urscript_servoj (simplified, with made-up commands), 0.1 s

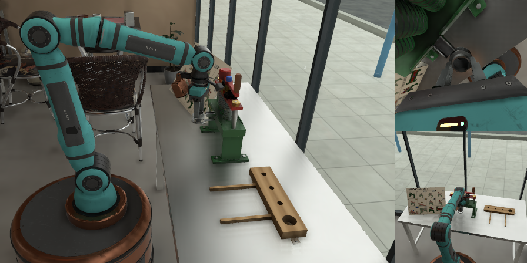R joints -2 -15 120 0 74 -149, 496 17 160, 1 0 -100, -48 -88 0, 41. Base. Camera 255 -1240 810, 16 85 -50, 99 -16 5
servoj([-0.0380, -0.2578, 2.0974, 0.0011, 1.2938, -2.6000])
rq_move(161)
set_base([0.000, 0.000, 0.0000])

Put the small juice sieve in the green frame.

servoj([-0.0375, -0.2553, 2.1066, 0.0011, 1.2821, -2.6007])
rq_move(186)
